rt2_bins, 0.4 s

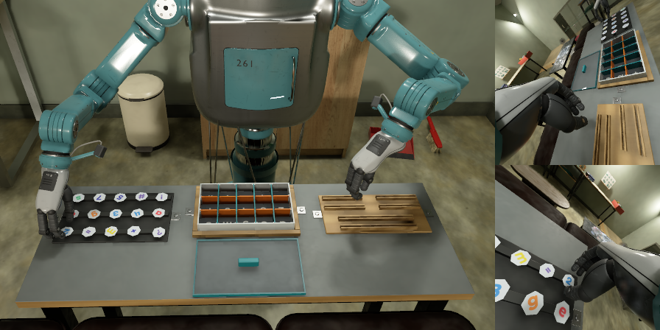R 545 -460 30, 2 0 -100, 97 -25 2, 33, tips 15 23 125, 24 70 125, 7 70 125. L 528 200 118, 0 -1 -100, -64 77 0, 12, tips 13 -33 124, 21 -61 125, 4 -61 125. Base. Camera 1209 -75 784, -75 3 -66, 3 100 1

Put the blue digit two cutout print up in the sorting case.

0 128 128 121 128 128 128 169 128 128 128 128 128 128 128 128 128 128 129 128 128 128 128 221 128 128 128 128 128 128 128 128 128 128 128 128
